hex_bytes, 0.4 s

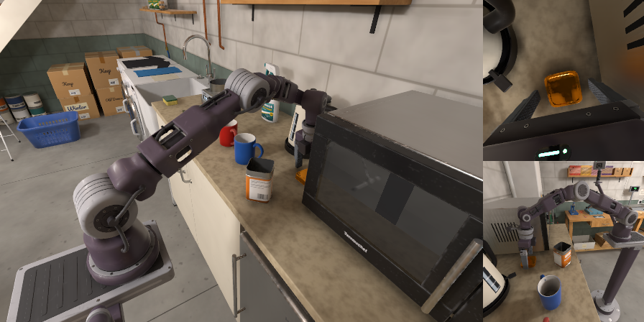R 232 478 668, 12 99 7, 50 0 -86, 110. Camera 1407, 0 54 84, 100 0 0

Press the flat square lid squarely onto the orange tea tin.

7F980285B800800800000
